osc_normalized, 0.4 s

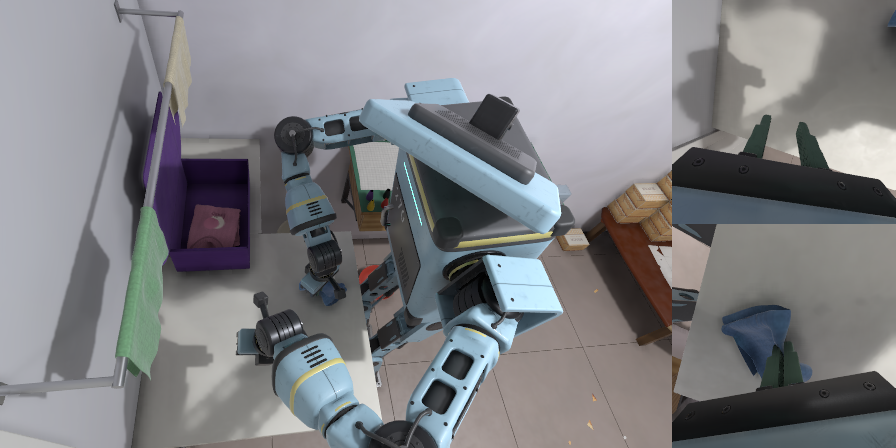R 269 15 56, -1 0 -100, 73 68 -1, 3. L 449 218 200, 26 -15 -95, -97 0 -26, 36. Base. Camera 419 498 1139, -18 -54 -82, -98 12 13

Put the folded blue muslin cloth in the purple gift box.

[-0.022, -0.061, 0.165, 0.025, -0.019, -0.001, 0.89, 0.000, 0.000, 0.000, 0.000, 0.000, 0.000, 0.34, 0.000, 0.000, 0.000]
